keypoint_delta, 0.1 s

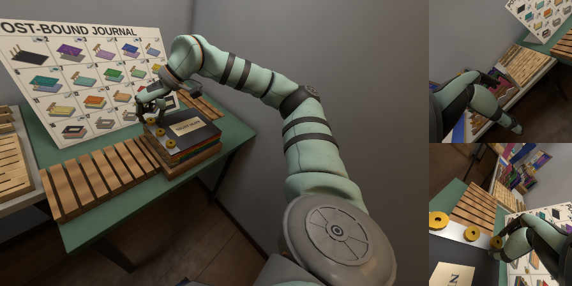R -115 294 351, 0 100 0, -94 0 -34, 15, tips 13 20 104, 12 58 106, 6 38 53. L -385 177 -74, 0 100 0, 68 0 -73, 81, tips 13 10 103, 18 -89 104, 3 -90 105. Base. Head -44 32. Camera 411, 16 69 71, 98 -22 0

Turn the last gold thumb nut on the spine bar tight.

R499499500493500517506499483t500498500i500501500m500500500 L500500501 B500500500
